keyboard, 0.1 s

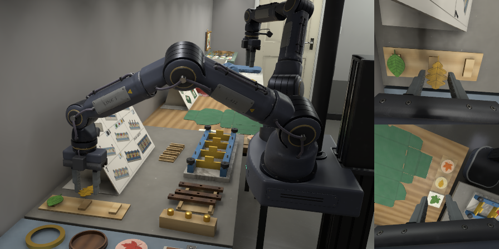R 312 257 1761, 0 100 0, 25 0 -97, 36. L -268 504 923, 0 100 0, 98 0 -19, 45. Base. Camera 570, 1 31 95, 100 -3 0

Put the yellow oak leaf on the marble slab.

L> d24 r5 w7 e3 x1
